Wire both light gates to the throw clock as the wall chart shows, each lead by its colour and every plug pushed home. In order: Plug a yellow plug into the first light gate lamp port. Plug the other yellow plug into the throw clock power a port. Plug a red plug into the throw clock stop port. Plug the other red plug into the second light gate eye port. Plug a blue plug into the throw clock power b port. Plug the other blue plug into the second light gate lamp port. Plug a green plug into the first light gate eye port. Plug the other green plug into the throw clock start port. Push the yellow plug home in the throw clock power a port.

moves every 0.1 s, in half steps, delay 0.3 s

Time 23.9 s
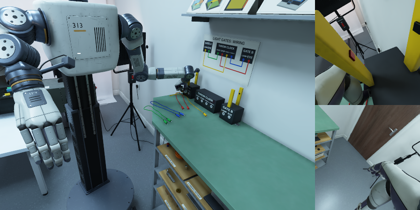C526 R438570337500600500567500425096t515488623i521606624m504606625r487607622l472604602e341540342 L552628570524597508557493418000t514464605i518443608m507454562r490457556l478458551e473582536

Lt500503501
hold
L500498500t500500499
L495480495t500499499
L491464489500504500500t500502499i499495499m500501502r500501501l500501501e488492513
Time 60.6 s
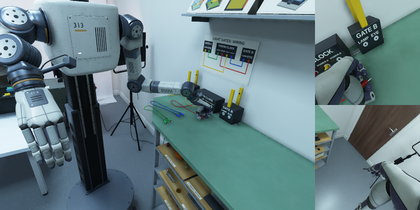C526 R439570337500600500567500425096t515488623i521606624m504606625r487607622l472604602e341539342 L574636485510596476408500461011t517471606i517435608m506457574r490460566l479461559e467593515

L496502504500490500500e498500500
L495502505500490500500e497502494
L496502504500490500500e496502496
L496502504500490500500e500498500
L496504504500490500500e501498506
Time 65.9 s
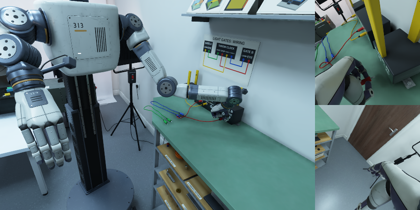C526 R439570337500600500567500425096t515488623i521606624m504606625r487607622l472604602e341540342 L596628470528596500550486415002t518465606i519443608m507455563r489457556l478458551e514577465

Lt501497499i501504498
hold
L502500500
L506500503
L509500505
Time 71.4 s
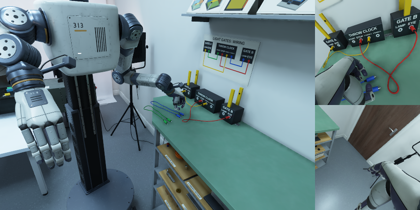C526 R439570337500600500567500425096t515488623i521606624m504606625r487607622l472604602e341540342 L534624491519596482433499425011t517471606i517435608m507457574r490460566l478461560e442582532

hold
hold
hold
hold
L502500500
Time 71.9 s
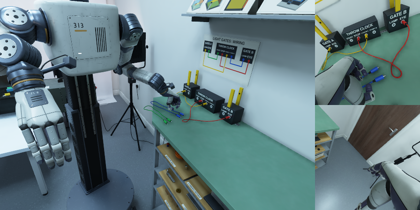C526 R439570337500600500567500425096t515488623i521606624m504606625r487607622l472604602e341540342 L528625492517597480425500434011t517471606i517435608m507457574r490460566l478461560e440573543

L502502502
hold
hold
hold
L509514489
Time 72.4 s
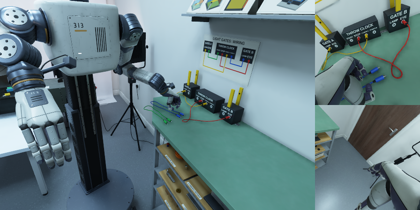C526 R439570337500600500567500425096t515488623i521606624m504606625r487607622l472604602e341540342 L529625493517597480425500434011t517471606i517435608m507457574r490460566l478461560e440573543

L519528478
L521536472500502500500
L518534480
L509530489
L503526494e507506495
L496520498
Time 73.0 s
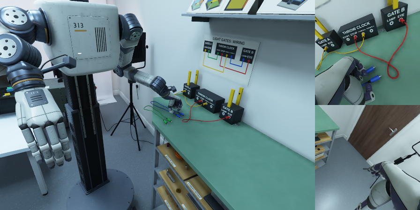C526 R439570337500600500567500425096t515488623i521606624m504606625r487607622l472604602e341540342 L531630490517597480425500434011t517471606i517435608m507457574r490460566l478461560e443577539

L496514498
L496512496e502500502
L496510496t500495500i500505500e509498507
L500508500e511496509
L502504504i500505500
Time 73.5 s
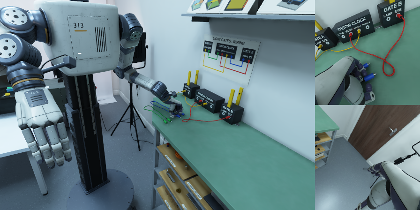C526 R439570337500600500567500425096t515488623i521606624m504606625r487607622l472604602e341540342 L532636488517597480425500434011t517471606i517435608m507457574r490460566l478461560e444579538

L505504505i501505500
L505504505i501505500
Lt500502500i500501500
Lt500498498i500502498m500500499r500500499l501499499
L502504502t501493497i501505497m500500497r500500497l501499497
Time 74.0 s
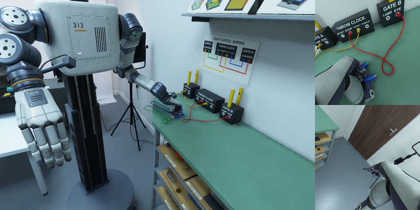C526 R439570337500600500567500425096t515488623i521606624m504606625r487607622l472604602e341540342 L532636488517597480425500434003t518467606i518440608m507457574r490460566l478461560e446578539

L502502502t501490496i501508496
L502494502t501492497m500500497r500500497l501500497
L500486502t501490496i502509496m500500497r500500497
L500476500t501492497i502508497m500500497l500500498
L500470500t501495498i501505498m500500497r500500497l500500498
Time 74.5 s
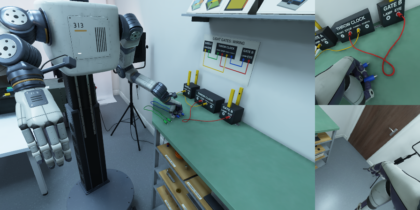C526 R439570337500600500567500425096t515488623i521606624m504606625r487607622l472604602e341540342 L533637488517597480425500434001t518466605i519443606m507457572r490460563l479460557e446578539

L500466500t501497499i500504499m500500497l500500498
L500468500i500504498m500500497r500499497l500499498e505494509
L500478500m500500497l500499498e505496507
Lt500496498m500500497e504498504
Lm500499498r500499499l500499499
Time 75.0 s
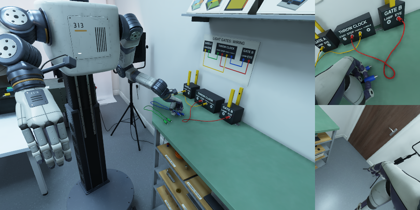C526 R439570337500600500567500425096t515488623i521606624m504606625r487607622l472604602e341540342 L533631488517597480425500434001t518466606i519443608m507457567r490460559l479460554e446577540

hold
hold
Lr499499499l500499499
hold
hold
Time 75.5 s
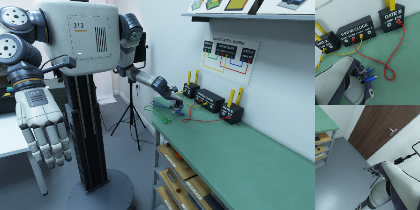C526 R439570337500600500567500425096t515488623i521606624m504606625r487607622l472604602e341540342 L533628488517597480425500434002t518466606i519443608m507456563r490459557l478459552e447577541

hold
L510496501500488500500
L522490505500476500500
L539482509500458500500
L549478512502448500500e546552431
L557476513502440500500i500505497r500499500e569552428
L561476515502436500500t501494498i501506497e580548421
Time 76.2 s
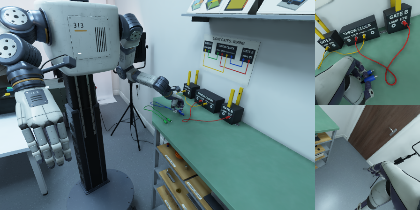C526 R439570337500600500567500425096t515488623i521606624m504606625r487607622l472604602e341540342 L536627489520597483435500424002t518466606i519443608m507456563r490458556l478458551e448582535

L562482517502434500500t501493497i501507496e581544411
L563490515502432500500t501492496i501508496e584536405
L563498515502434500500t502491495i502509495e585524409
L563504513502434500500t502490495i502510495e587514412
L563512515502434502500t501492496i501508496m500499499e587504412
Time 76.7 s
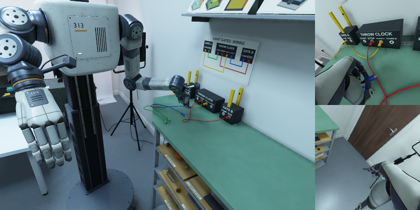C526 R439570337500600500567500425096t515488623i521606624m504606625r487607622l472604602e341540342 L549622493525597494477500403001t518466606i518443608m507456563r490457556l478458551e462591519

L565518516502434500500t501493497i501507496r500499499e584498399
L564520518502438500500t500494498i501506497e582490401
L561520515502446500500t501493497i502507496e581480413
L560516521502464500500t501492496i502508496e570476436
L559512527t502490495i502509495e556476450
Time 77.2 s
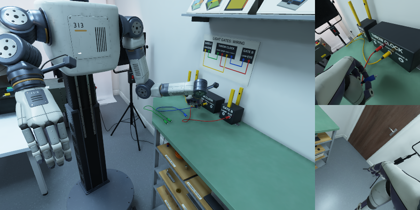C526 R439570337500600500567500425096t515488623i521606624m504606625r487607622l472604602e341539342 L565625498523597509532501405002t518465606i519443608m507455562r490457556l478458551e483595497

L551508528500496500500i501510494e542480465
L542502523t502489495i501511494e531482473
L525500513e518490484
Lt501490495i501510495
Lt501493497i499507497
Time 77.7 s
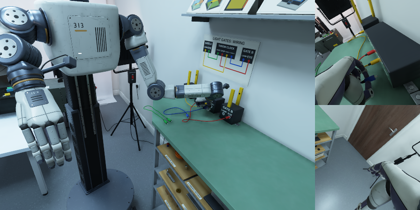C526 R439570337500600500567500425096t515488623i521606624m504606625r487607622l472604602e341540342 L578628503520597514552502415002t518465606i519444608m507455562r490457556l478458551e499589481

Lt501495498i499505497
hold
Li501505497
hold
L502500500500498500500
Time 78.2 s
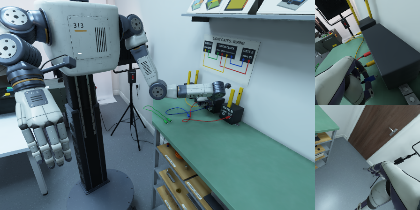C526 R439570337500600500567500425096t515488623i521606624m504606625r487607622l472604602e341540342 L580628505520597515552502414002t518466606i519443608m507455562r490457556l478458551e501588479

L502500502500496498500
L504500502500494498500e507494489
L504500502500494500500e508494483
L504500500500494500500e509492479
L504500500500496500500e508494485
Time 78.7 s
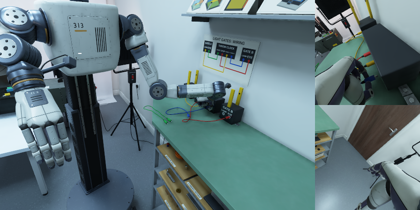C526 R439570337500600500567500425096t515488623i521606624m504606625r487607622l472604602e341540342 L581628505521597515553502415002t518466606i519443608m507455562r490457556l478458551e502588479

L504498500500496500500
L508498503
L509500507
L511500507
L513500508
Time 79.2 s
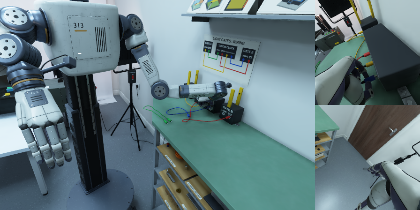C526 R439570337500600500567500425096t515488623i521606624m504606625r487607622l472604602e341540342 L582628505520597516556502418002t518466606i519443608m507455562r490457556l478458551e503586476

L511500505t502494497i501506497
L509500505t502493497i501507496
Lt503492497i502508496
Lt503491496i502509495
Lt503490495i502510494
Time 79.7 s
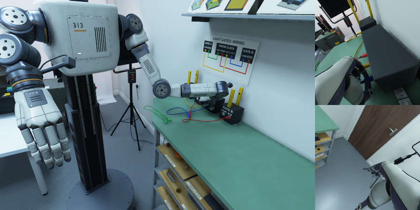C526 R438570337500600500567500425096t515488623i521606624m504606625r487607622l472604602e341540342 L583628506520597516557502418002t517466606i519443608m507455562r490457556l478458551e506585476

Lt503489495i501511494
Lt504486493i502514492m500500501
L511500505500498500500t504482489i503518488
L515500508t504481489
L519498510500496500500
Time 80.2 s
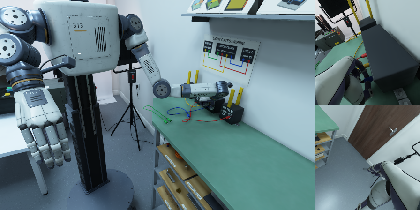C526 R438570337500600500567500425096t515488623i521606624m504606625r487607622l472604602e341540342 L584628506520597516557502418001t517465606i518444608m507455562r490457556l478458551e506585476

L521498513
L523500513500498498500
L521502511500498500500
L519498508
hold
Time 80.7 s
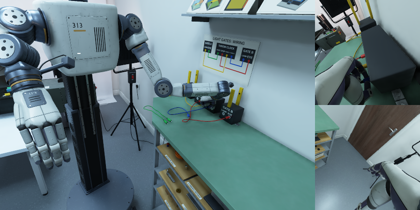C526 R438570337500600500567500425096t515488623i521606624m504606625r487607622l472604602e341540342 L585628507519597516559502419000t516464605i519443608m507455563r490457556l478458551e509583476

L517498508500500498500
hold
hold
L509500505
L502502502t504486493i503515492
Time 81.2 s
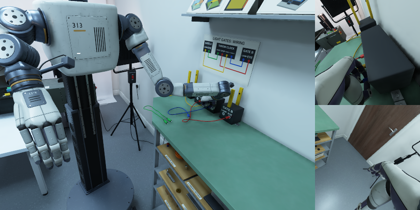C526 R438570337500600500567500425096t515488623i521606624m504606625r487607622l472604602e341540342 L585628507519597516559502420000t515464605i518443608m507455563r490457556l478458551e509583476

L502502500t501495498i501505498
Lt499501500i500499500
Lt500503501i500497500
L502502502t500503500
hold
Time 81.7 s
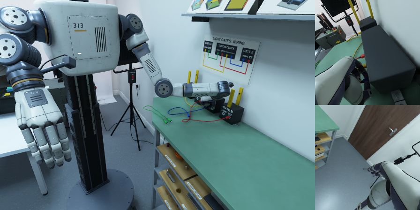C526 R439570337500600500567500425096t515488623i521606624m504606625r487607622l472604602e342540342 L585628507520597517559502420002t515465606i518442608m507455563r490457556l478458551e508584476

L500498500
L495482495
L489464493500504500500t501503500i499494499m500501505r500502504l500502503
L481462494500516500500t502503501m500502507l501503505e469516492
L476472495500530500500i499496500m500502508r500502507l501502506
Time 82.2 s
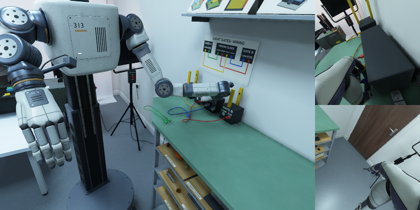C526 R439570337500600500567500425096t515488623i521606624m504606625r487607622l472604602e341540342 L585627507519597516559502420006t515468606i519440608m507455563r490457556l478458551e508584476

L470486494500546500500t502501500m500500506r500501504
L466492494500558500500r500500503l500500504
L464496494500564502500r500500502l500500502
L464494494500566500500r500500502l500500502
L464494494500566500500m500500501r500500502e413528558
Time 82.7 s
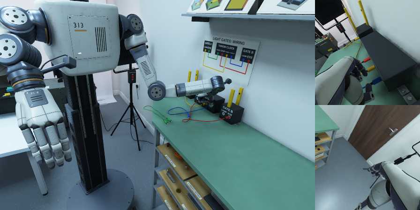C526 R439570337500600500567500425096t515488623i521606624m504606625r487607622l472604602e341539342 L579621505523597510534502406011t517471606i517435608m507456573r490459563l478460557e495590478

L464496494498566500500e415520571
L466496496498564500500r500501501e427508604
L466498494498564500500e435492639
L466500496500566500500e445476661
L466506494498566500500e447466641
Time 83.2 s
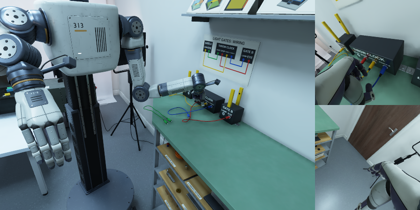C526 R439570337500600500567500425096t515488623i521606624m504606625r487607622l472604602e341540342 L572620503525597497485501401011t517471606i517435608m507456574r490459565l478461559e478596489

L466508494498566502500e444462612
L467510492498564502500e443462588
L467510492498564500500e445462574
L466514494498564500500
L468514496498566500500
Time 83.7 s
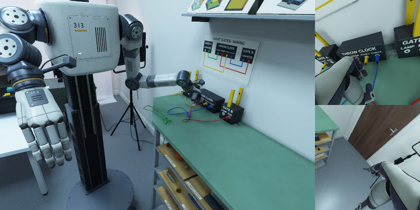C526 R439570337500600500567500425096t515488623i521606624m504606625r487607622l472604602e341540342 L563620501519597485435501424011t517471606i517435608m507456574r490460566l478461559e464591521

L470512496498564500500
L472512495496562500500
L472512495498556500500
L478510497498544500500
L486508498498532500500
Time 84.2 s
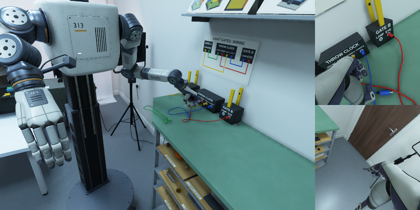C526 R439570337500600500567500425096t515488623i521606624m504606625r487607622l472604602e341540342 L555623499508597476405500469011t517471606i517435608m507456574r490460566l478461559e454579540

L494504499
L498502500500506500500
hold
hold
L498512486500500496500
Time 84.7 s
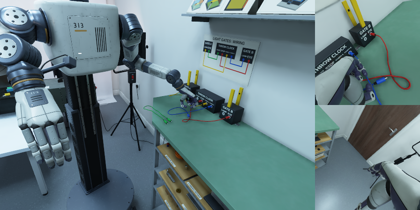C526 R439570337500600500567500425096t515488623i521606624m504606625r487607622l472604602e341540342 L550625498501597474400500498011t517471606i517435608m507456574r490460566l478461559e456566554

L495526473499500492500
L494534467499500490500
L495532471499500490500e481530470
L498528482
L499526494
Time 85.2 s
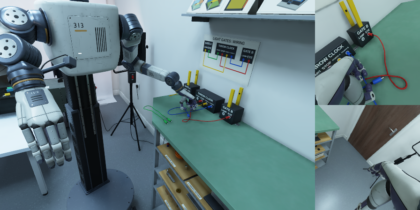C526 R439570337500600500567500425096t515488623i521606624m504606625r487607622l472604602e341540342 L550628495504596474400503498011t517471606i517435608m507456574r490460566l478461559e454569551

L500520500
L500518500
L500514500
L500512500t500495500i501505500
L502508500i500501500
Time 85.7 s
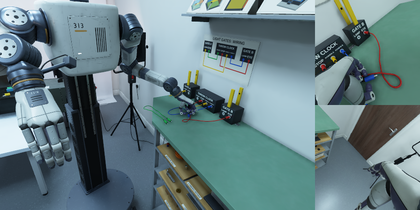C526 R439570337500600500567500425096t515488623i521606624m504606625r487607622l472604602e341540342 L549635492507596474400507498011t517471606i517435608m507456574r490460566l478461559e452573546

L502506500
L504504500
hold
L504504500t500499501
Lt500502500i500501500
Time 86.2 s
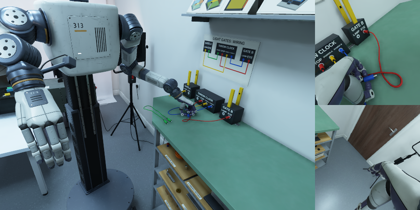C526 R439570337500600500567500425096t515488623i521606624m504606625r487607622l472604602e341540342 L550636491507596474400507498005t518466606i518437607m507456574r490460566l478461559e452574546

Lt500499499i500504499m500500498r500499498l501500499
L502502500t500494497i501508497m500500497r500500497l501500497
L502496500t501491496i502510496m500500497r500500497
L500486500t501492496m500500497r500500497l501500497
L500476500t501492496i501508497m500500497r500500497
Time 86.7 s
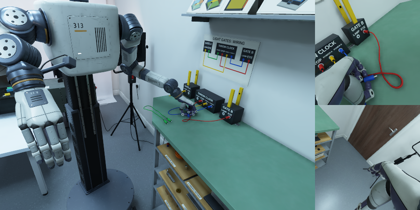C526 R439570337500600500567500425096t515488623i521606624m504606625r487607622l472604602e341540342 L550636491507596474400507498003t518466605i518439606m507456573r490460565l479460559e453574546

L500470500m500500497r500500497l500500498
L500466500t501492496i502509496m500500497r500500497l500500498
L500468502m500500497l500500498
L500478500t501491496i502510496m500500497r500499498l500499498
hold
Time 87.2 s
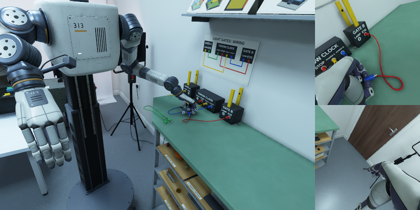C526 R439570337500600500567500425096t515488623i521606624m504606625r487607622l472604602e341540342 L551632491507596474400507498000t518463605i518441607m507456568r490460560l479460555e453573547

Lt500491495m500499497r500499498l500499498
hold
hold
L506496497500488500500r499498499l500499499
L513492493500476502500
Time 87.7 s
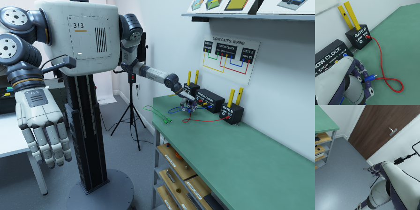C526 R439570337500600500567500425096t515488623i521606624m504606625r487607622l472604602e341540342 L550628491507596474400507498000t519463606i519442608m507455563r490459557l478459552e453572548

L522488488498458504500
L526486485498448504500e497566409
L530484481496438504500e520558416
L533482480498436504500e546542437
L536482482497434506500e558540434
